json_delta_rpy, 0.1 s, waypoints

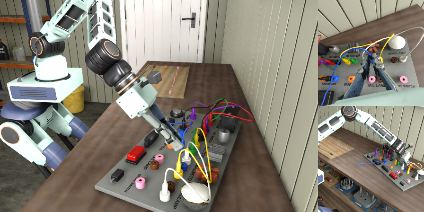R 595 -460 102, 66 -9 -75, -15 -99 -1, 10. Base. Camera 600 -1015 446, -8 91 -40, 100 9 0

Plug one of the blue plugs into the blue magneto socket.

{"arm": {"position": {"x": 0.7, "y": 1.8, "z": -18.3}, "rotation": {"roll": -0.2, "pitch": -0.6, "yaw": -0.9}, "grip": 0.00}, "base": {"forward": 0.7, "left": -1.1, "turn_left": 0.0}}
